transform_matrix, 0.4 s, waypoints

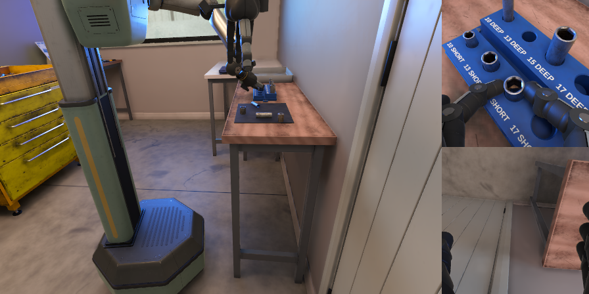R 435 -313 1063, 0 0 -100, 0 100 0, 126, tips 0 -75 145, 23 74 147, 0 74 147, -23 74 147. L 618 356 841, 64 52 -56, 61 -79 -4, 17, tips 0 17 144, 23 -79 145, 0 -18 147, -23 -78 145. Base. Camera 354 -914 1128, 3 90 -44, 100 -5 -5
right matrix: -1.000 0.000 -0.002 0.435 0.000 1.000 0.001 -0.313 0.002 0.001 -1.000 1.063; gripper: 0.126; thumb: 0.000 -0.075 0.145; index: 0.023 0.074 0.147; middle: 0.000 0.074 0.147; ring: -0.023 0.074 0.147
left matrix: 0.470 0.607 0.641 0.618 0.317 -0.794 0.519 0.356 0.824 -0.041 -0.565 0.841; gripper: 0.017; thumb: 0.000 0.017 0.144; index: 0.023 -0.079 0.145; middle: 0.000 -0.018 0.147; ring: -0.023 -0.078 0.145
base: 0.000 0.000 0.000

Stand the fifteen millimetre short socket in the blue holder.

right matrix: -1.000 0.000 -0.002 0.436 0.000 1.000 0.001 -0.313 0.002 0.001 -1.000 1.063
left matrix: 0.472 0.607 0.639 0.618 0.317 -0.793 0.520 0.356 0.823 -0.043 -0.567 0.849; gripper: 0.024; thumb: 0.000 0.023 0.144; index: 0.023 -0.080 0.145; middle: 0.000 -0.021 0.146
